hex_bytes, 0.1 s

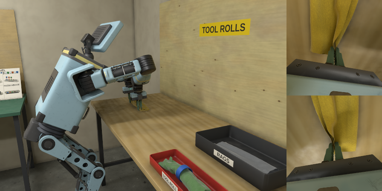R -39 486 1597, 5 100 5, 94 -7 34, 7. L -112 486 1809, 6 100 1, -94 6 -32, 4. Base. Camera 501, -1 24 97, 100 2 0

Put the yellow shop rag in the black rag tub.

80480C7C17EC8007FFF5D8067F67C381B80B7F9FFF800800800
